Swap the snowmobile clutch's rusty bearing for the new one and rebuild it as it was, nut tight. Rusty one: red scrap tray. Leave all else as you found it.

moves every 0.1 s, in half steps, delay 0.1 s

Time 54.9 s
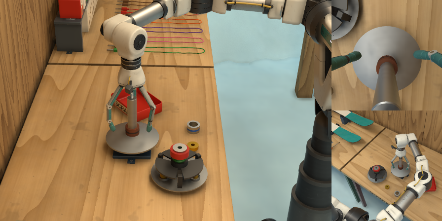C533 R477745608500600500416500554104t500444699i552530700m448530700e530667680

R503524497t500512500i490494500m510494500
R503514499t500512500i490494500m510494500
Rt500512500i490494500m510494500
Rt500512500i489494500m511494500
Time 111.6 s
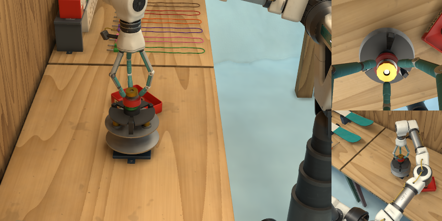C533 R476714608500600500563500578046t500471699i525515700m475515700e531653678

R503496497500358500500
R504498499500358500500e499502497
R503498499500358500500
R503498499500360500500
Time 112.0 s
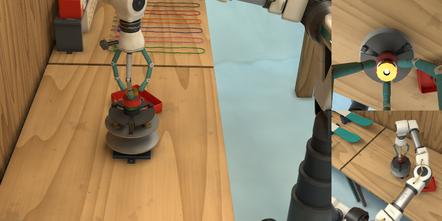C533 R477714608500600500485500599046t500471699i525515700m475515700e531653678

R503498499499360502500
R503498499499360502500
R503498499500360500500
R503498497500360500500
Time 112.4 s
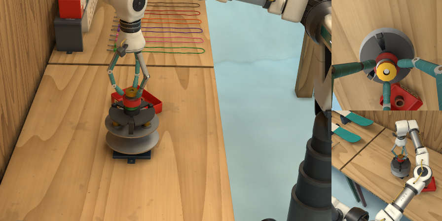C533 R476714608500600500417500556046t500471699i525515700m475515700e531654678

R503498497500358500500
R503498497500362500500
R503496499500378500500
R503498499502400501500
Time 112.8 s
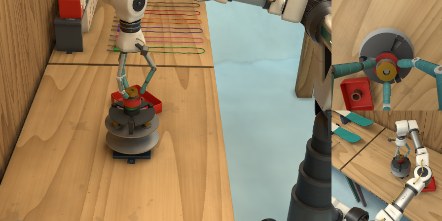C533 R477714608500600500402500479046t500471699i525515700m475515700e531655678

R503498499502436501500
hold
R503496497500490500500
hold
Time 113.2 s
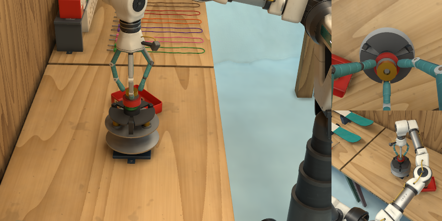C533 R476714608500600500416500445046t500471699i525515700m475515700e531655677

hold
R503498499
R503498499500504500500t500505500i496497500m504497500
R503498499500508500500t500509500
R503498499500524500500t500504500i496497500m504498500
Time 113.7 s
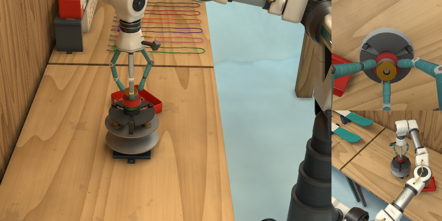C533 R476714608500600500416500446040t500474699i523513700m477513700e531655677

R503498499500542500500t500499500i496498500m504498500
R503498499500572500500t500505499i493497498m507497498
R503498499500600500500t500516495i481490493m518490493
R503498499500624500500t500519494i477488491m521486491
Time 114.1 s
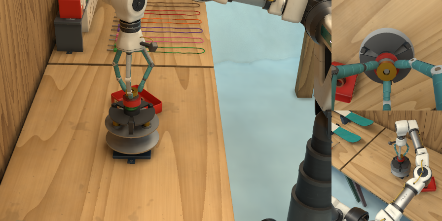C533 R476714608501600500404501472032t500477699i520511699m482512699e531655677

R503498499502634501500t500521493i473485489m524483489
R503498499502640501500t500524492i469482487m528480487e503488499
R503496497502640501500t500526491i467481485m530478486
R503496499499642502500
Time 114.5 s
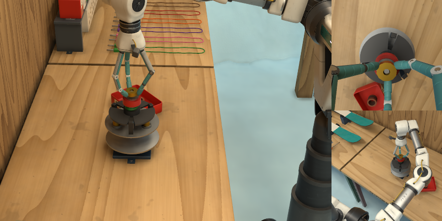C533 R476714608501600500412500547029t500479698i519510699m483512698e531653677

R503496499499640502500
R503496499500640500500
R503498497500640500500
R503498497500642500500
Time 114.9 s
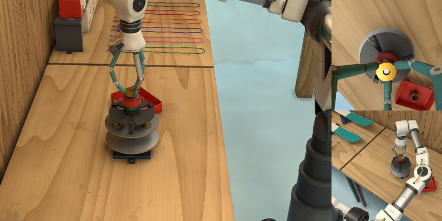C533 R477715608500600500474500597029t500479698i519510699m483512698e531653678

R503496497500642500500
R503496497500640500500
R503496497500640500500m529477486
R503498499502640501500
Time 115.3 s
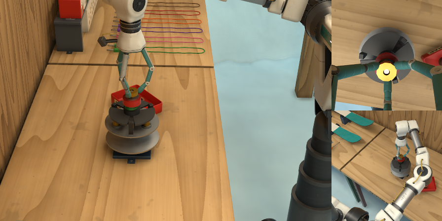C533 R477715608500600500553500584029t500479698i518511699m483512698e532652678

R503498499500640500500
R501498498500640500500
R501498498500642500500
R501498498500642500500t500530488i464478482m534474482
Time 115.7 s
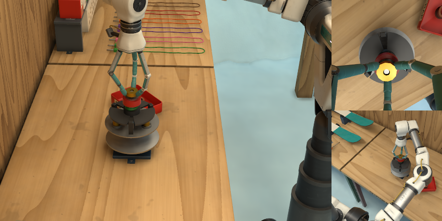C533 R477715608500600500598500519029t500479698i518511699m483512698e532651678

R503498499500642500500t500534486i460475479m538472479
R503496499500640500500t500537484i456473475m542469475
R503496499500640500500
R503496499501640498500t500530489i464477482m534473482e502488494
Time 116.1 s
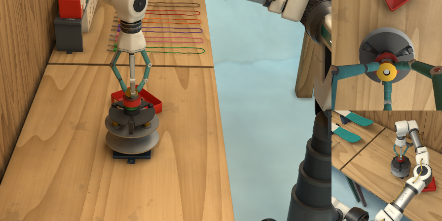C533 R477715608500600500580500440029t500480698i518511698m483512698e532650678

R503496499500640500500t500525491i469480485m529476485
R503496499500640500500
R503498499500640500500
R503498499500630500500i469480486
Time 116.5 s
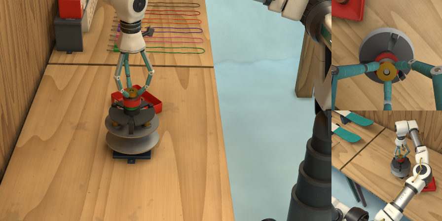C533 R477715608500600500511500401029t500479698i518511698m483512698e532648678

R503498499500608500500
R503496499500576500500m528475485
R503496499500542500500
hold
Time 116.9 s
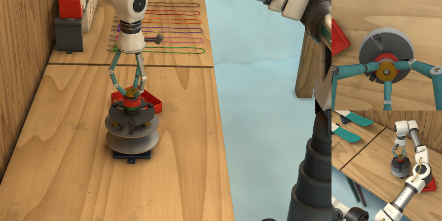C533 R476715608500600500454500411029t500479698i518511699m483512698e533647678

hold
hold
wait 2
R503496499500496500500t500520494i476484490m522482490
R503496499500490500500t500507498i492495497m508493497
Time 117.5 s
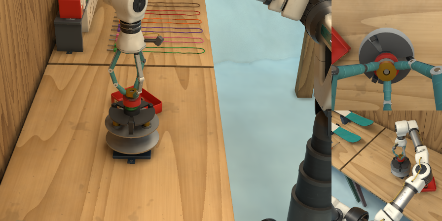C533 R476715608500600500450500413029t500479698i518511699m483512698e533647678

R503498499500474500500t500499500i501500500m499500500
R503498499500454500500t500499500i501500500m499501500
R503498499500420500500t500499500i501500500m499501500
R503498499502390501500t500498500i502500500m499501500
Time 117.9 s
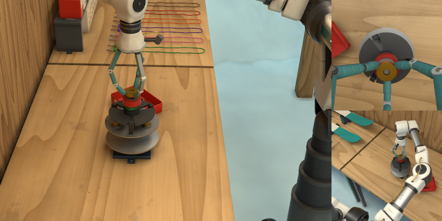C533 R476715608500600500466500406034t500477698i520513699m481513699e532648678

R503498499502370501500t500497500i503500500m498502500
R503498499500362500500t500497500m498501500
R505498497500360500500t500499500i502501500m497501500
R503498497500358500500t500499500i502501500m497501500
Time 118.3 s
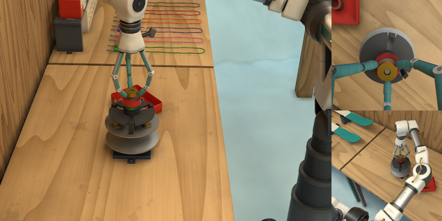C533 R476715608500600500539500408040t500473698i523513699m478514699e532649678

R503498499499358502500t500499501
R503498497500358500500t500498501m498500500
R503498499500360500500m499500501
R503498499500360500500
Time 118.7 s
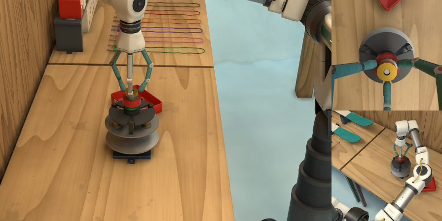C533 R476715608500600500594500467044t500471699i525514699m475515699e532651678

R503498497499360502500i501501500
R503496497499358502500
R503498499499358502500
R503498499500358500500
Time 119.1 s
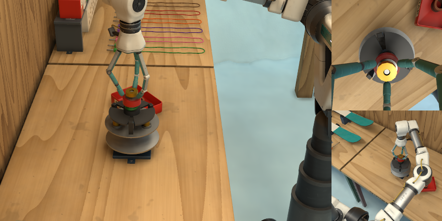C533 R477715608500600500589500546046t500471699i526515699m475515700e531652678

R503498497500360500500
R503496497500360500500
R503498497499360502500
R503498499499360502500
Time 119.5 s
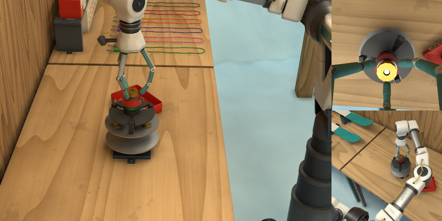C533 R477715608501600500526500597046t500471699i526515699m475515700e531653678

R503498499500358500500
R503498499502358501500e502500501
R503498497502358501500
R503496499500360500500
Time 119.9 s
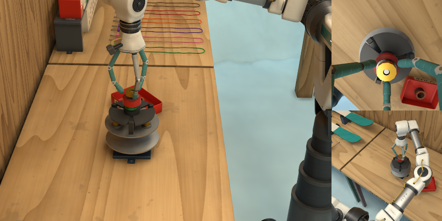C533 R476715608500600500446500584046t500471699i526515699m475515700e531653678

R503496499500360500500
R503498499500360500500
R503498499500360500500
R503498497500362500500
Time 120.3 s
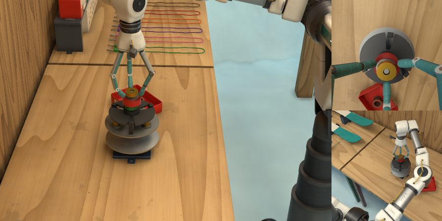C533 R476715608500600500402500518046t500471699i526515699m475515700e531654678

R503498497500378500500
R503498497500400500500
R503498499500436500500
hold
